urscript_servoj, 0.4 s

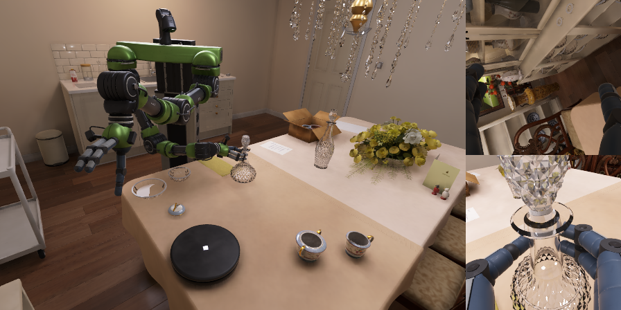R joints -62 27 80 77 -88 28, 214 450 166, -25 93 -28, 97 26 0, 29, tips 0 -22 145, 12 23 146, -12 25 146. L joints -6 79 43 -4 -108 5, 906 156 412, 82 3 -58, -58 3 -81, 126, tips 0 75 145, 12 -74 147, -12 -74 147. Torso joints 500. Camera 1352 495 735, -89 -8 -45, -11 99 5
servoj([-1.0831, 0.4758, 1.3914, 1.3356, -1.5369, 0.4903]) # right
rq_move(196) # right
set_thumb([0.000, -0.022, 0.145]) # right
set_index([0.012, 0.023, 0.146]) # right
set_middle([-0.012, 0.025, 0.146]) # right
servoj([-0.1126, 1.3858, 0.7517, -0.0785, -1.8844, 0.0823]) # left
rq_move(0) # left
set_thumb([0.000, 0.075, 0.145]) # left
set_index([0.012, -0.074, 0.147]) # left
set_middle([-0.012, -0.074, 0.147]) # left
set_torso([0.500])

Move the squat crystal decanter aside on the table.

servoj([-1.1774, 0.5228, 1.3173, 1.3101, -1.4410, 0.4850]) # right
rq_move(225) # right
set_thumb([0.000, 0.001, 0.135]) # right
set_index([0.012, 0.005, 0.140]) # right
set_middle([-0.012, 0.005, 0.140]) # right
servoj([-0.1135, 1.3857, 0.7511, -0.0790, -1.8837, 0.0827]) # left
